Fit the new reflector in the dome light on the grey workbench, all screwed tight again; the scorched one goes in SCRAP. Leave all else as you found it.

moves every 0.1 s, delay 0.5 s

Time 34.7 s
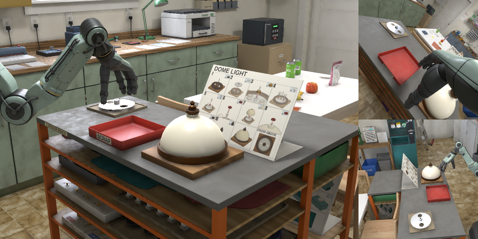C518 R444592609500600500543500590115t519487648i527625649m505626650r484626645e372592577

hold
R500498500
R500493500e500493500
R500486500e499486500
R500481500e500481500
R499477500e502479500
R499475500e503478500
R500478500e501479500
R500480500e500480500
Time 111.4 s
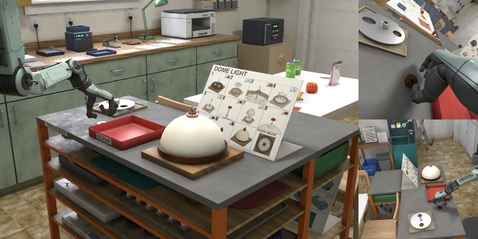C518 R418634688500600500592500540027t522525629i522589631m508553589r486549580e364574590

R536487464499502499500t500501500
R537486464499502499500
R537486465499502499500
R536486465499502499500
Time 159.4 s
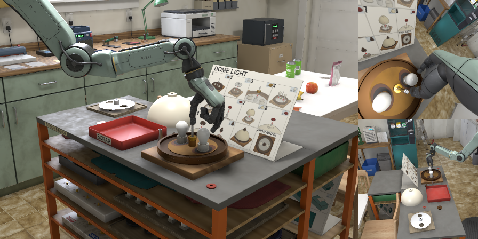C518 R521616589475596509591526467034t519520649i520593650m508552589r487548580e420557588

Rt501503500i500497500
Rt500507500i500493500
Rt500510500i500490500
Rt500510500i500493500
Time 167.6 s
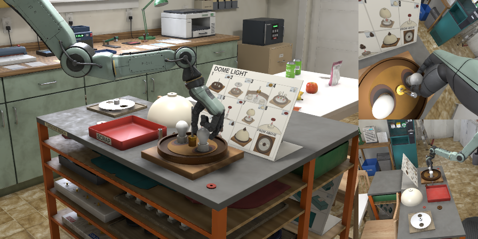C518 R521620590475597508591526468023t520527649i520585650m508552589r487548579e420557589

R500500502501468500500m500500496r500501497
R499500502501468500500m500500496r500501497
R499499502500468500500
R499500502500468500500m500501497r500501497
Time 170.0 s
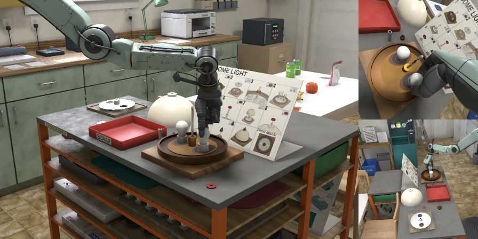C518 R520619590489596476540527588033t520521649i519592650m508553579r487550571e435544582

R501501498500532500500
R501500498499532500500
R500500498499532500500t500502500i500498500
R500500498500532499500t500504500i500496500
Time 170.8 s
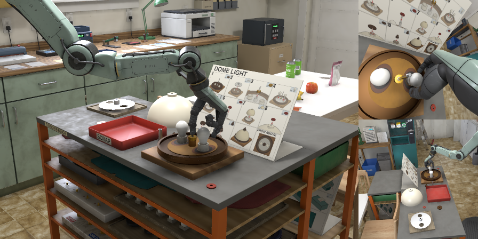C518 R521619590474597497596526512036t520518649i519594650m508552589r487548580e422556585

R500500500t499506500i500493500
R500500500499501500500t500503499i500496499m500500499r500500499
R500500500499498500500t501507498i501492498m500500496r500500497
R500500501500486500500t501512498i502488498r500500496
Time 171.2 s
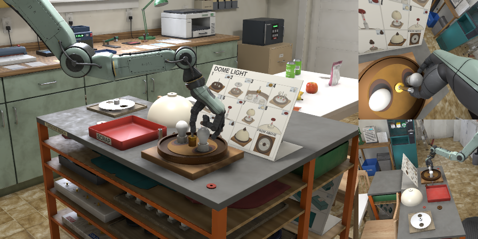C518 R521619589476597509591526468029t520523649i520589650m508552589r487548580e419557588

R501500502500473500500m500500496
R501499502500468500500i502488498m500500496r500500497
R500500502500468500500t501512498m500500496r500500497
R499500502501468500500m500500496r500500497
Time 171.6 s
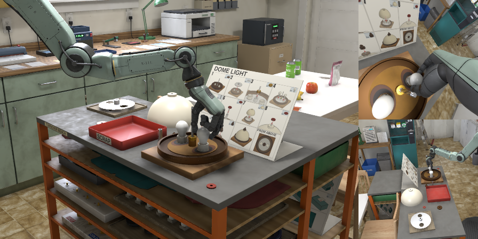C518 R521619589476597508591526468023t520527648i520585650m508553588r487548579e419557589

R499500502501468501500m500500496r500501497
R499500502500468501500m500500496r500501497
R499500502500468500500
R498500502501468500500m500501497r500501497
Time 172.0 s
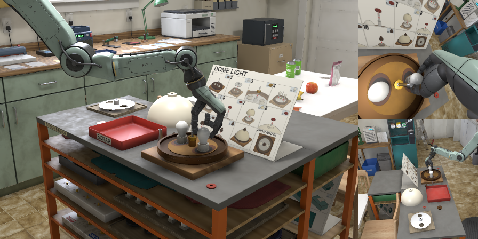C518 R521619590475597496596526511022t520527649i520584650m508553583r487548574e421556586

R498500502501468500500
R498500501500468500500
R498500501500468501500r500501498
R498500501500468501500
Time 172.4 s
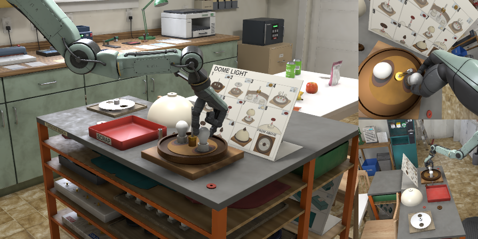C518 R521619590480596483575526560022t520528649i520584650m508553578r487549571e426553584

R497500501501468500500
R497500500501468500500
R498500500500470501500t501509498i501491498
R498500500500481501500t500503500i500497500
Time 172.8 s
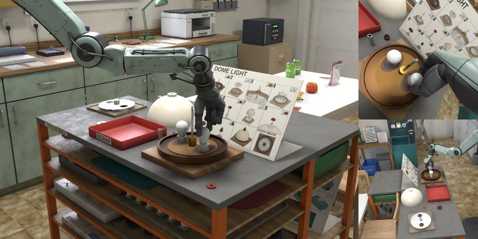C518 R520619590489596476542526587022t520528649i520584650m508554576r487550568e434546582

R499500500500493500500t500499500i500501500
hold
Rt500499500i500501500
Rt500499500
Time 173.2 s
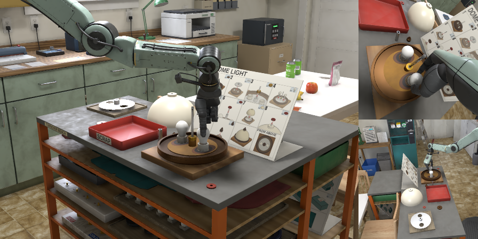C518 R520619590501597474496526596022t519528649i520584650m508554576r487551567e442536582

Rt500497500i500503500
Rt500494500i500507500m500499504r500499504
Rt500494500i500507500m500499508r500497507
Rm500498509r500497508
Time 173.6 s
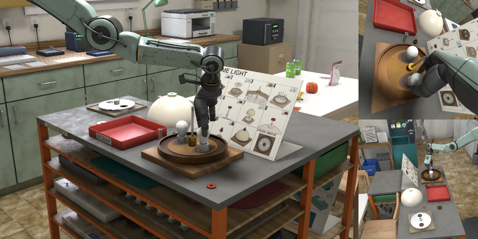C518 R520619590503597474490526596025t519526649i520586650m508554576r487551567e443535582

Rm500500507r500499507
R500500500500502500500m500500506r500500506
R501500500500514500500
R502500500500526500500t500499500i500501500
R502500500500531500500t500498500i500502500
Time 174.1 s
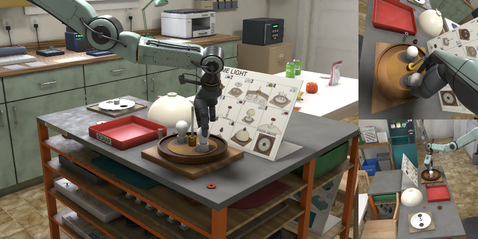C518 R520619590503597474491526596034t519520649i520593650m508552583r487548573e443535582

R502500499500532500500
R501500499500532500500i500501500
R501500499500532499500
R501500499500532499500
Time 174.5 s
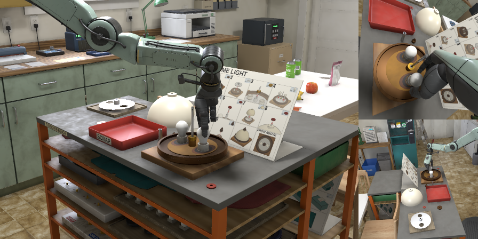C518 R520619590497597474511526596035t519519649i520593650m508552589r487548579e440540582

R502500499500532500500
R502500499500533500500
R501501498499532500500
R500500498499532500500
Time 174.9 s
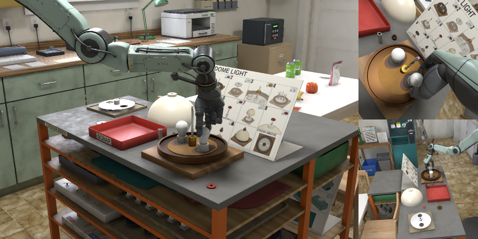C518 R520619590486597478551526582037t519518649i520595650m508552589r487548579e431548582

R500500499500532500500t500501500i500498500
R500500499500532499500t500504500i500496500
R500500498499532500500t500502500i500499500
R500500498499532500500t500504500i500497500
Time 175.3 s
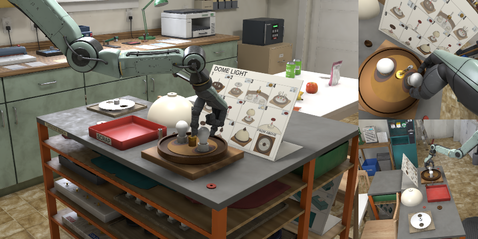C518 R521619590477597488584526547037t519517649i520595650m508552589r487548579e424554584

R500500498500530500500t500506500i500494500
R500500500500518500500t500510500i500490500
R500500500499506500500t500506500i500493500
Rt500504499i500495499
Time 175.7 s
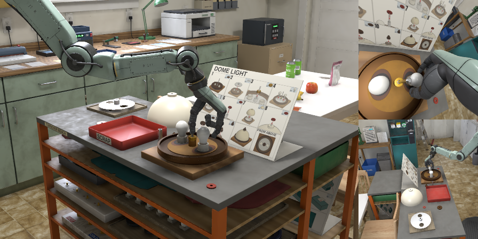C518 R521619590474597500597526500034t519519649i520593650m508552589r487548579e420557587

R500500500500497500500t501507498i501492498m500500497r500500497
R500500501500485500500t501512497i502488497m500500496r500500496
R500500502500474500500t501511498
R500500502500469500500t501512498i502488498m500500496r500500497
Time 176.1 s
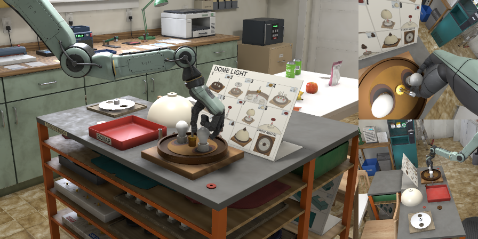C518 R521619590476597509591526467024t519526649i520586650m508552589r487548579e420557589

R500500502500468500500m500500496r500500497
R499500502500468500500r500500497
R499500502501468500500m500500496r500501497
R499500502501468501500t500511498m500500496r500501497
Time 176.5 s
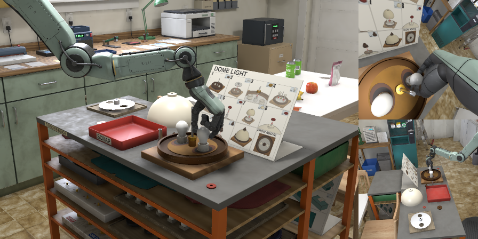C518 R521619590474597503596526487021t520528648i520584650m508552586r487548576e420557587

R499500502500468501500
R498500502500468500500m500501497r500501497
R498500501501468500500
R498500501501468501500
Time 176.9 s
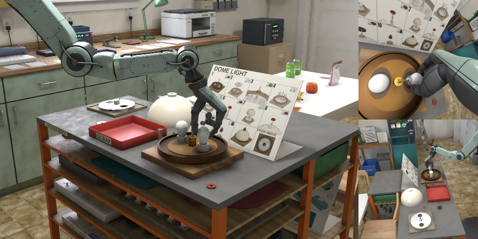C518 R521619590476597492592526528021t520528648i520584650m509552582r487548573e423555585

R498500501500468500500m500501499r500502498
R498500501500468500500
R498500500500468501500
R498500500500468501500
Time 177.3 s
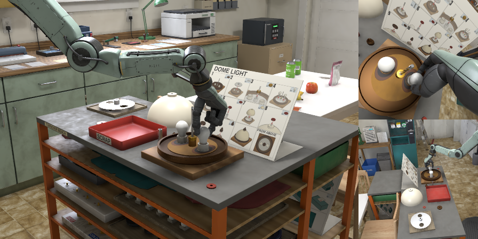C518 R521619590483597480563526574022t519528648i520584650m509553577r487550569e429550582

R498500500500470500500t501508498i501491498
R498500500500481500500t500503500i500497500
R499500500500493500500t500499500i500501500
hold
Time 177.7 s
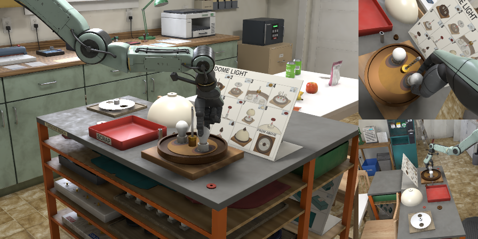C518 R520619590493597475525526593022t519528648i520584650m509554576r487552567e438542582

R500500500500502501500t500499500i500501500
R501500500500514501500i500501500
R502500500500527500500t500499500
R502500499500532499500t500495500i500505500m500500501r500499501
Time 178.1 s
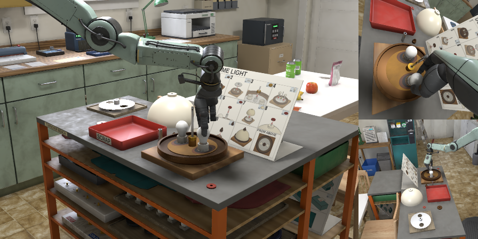C518 R520619591503597474491526596023t520527648i520584650m509554576r487552567e443536582

R502499499500532499500t500491500i500508500m500499506r500498506
R502500499500532500500t500492500i500508500m500500507r500496508
R502500499500532500500m499500507r500497508
R502500499500532499500t500499500m499500507r500499507
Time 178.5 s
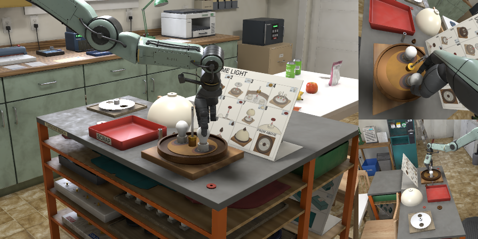C518 R520619590498596474505526596026t519526648i520586650m509554576r487552567e440540582

R501501499500532499500m500499506
R500500499500532500500
R500500499499532500500m500499502r500500501
R501500498499532500500r500500501
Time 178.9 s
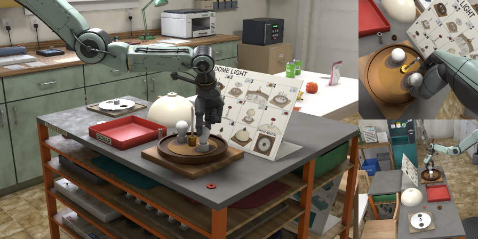C518 R521619590484597479556526579038t519517648i520594650m508554583r487548575e431548582

R501501498500532500500t500502500i500498500
R501500498500532500500t500504500i500496500
R500500499499532500500t500501500i500499500
R499500499499532500500t500503500i500497500
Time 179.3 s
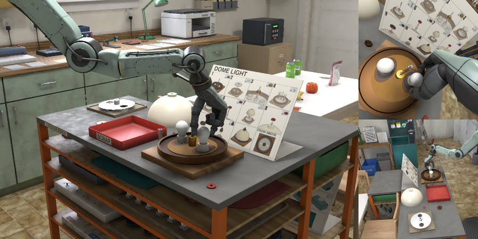C518 R521619590476597489587526542038t519517648i520595650m508553589r487548579e424554584

R499500498499530500500t500506500i500494500
R500500499500518500500t500510500i500490500
R500500500500506500500t500511500i500489500
Rt500502499i500496499
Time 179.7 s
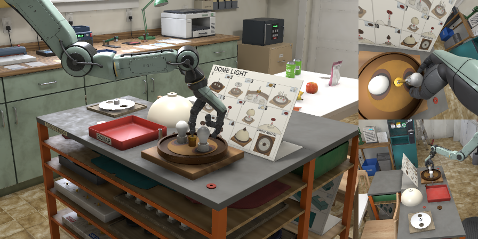C518 R521619590474596502596526494034t519520649i520592650m508552589r487548580e420557587

R500500500499497500500t501506499i501493498m500500497r500500497
R500500501500485500500t501511498i501488497m500500496r500500496
R500500502500474500500
R500500502500469500500t501512498i502487498m500500496r500500497
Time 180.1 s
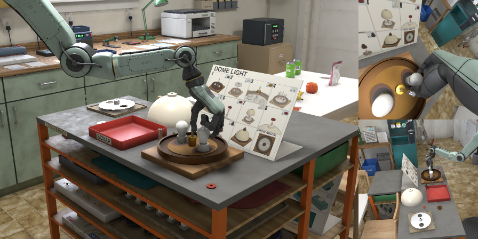C518 R521619589476597509591526467023t519527649i520585650m508552589r487548580e420557588

R500500502500468500500t500512498m500500496r500500497
R500500502501468500500m500500496r500500497
R499500502501468500500m500500496r500501497
R499500502500468500500m500500496r500501497
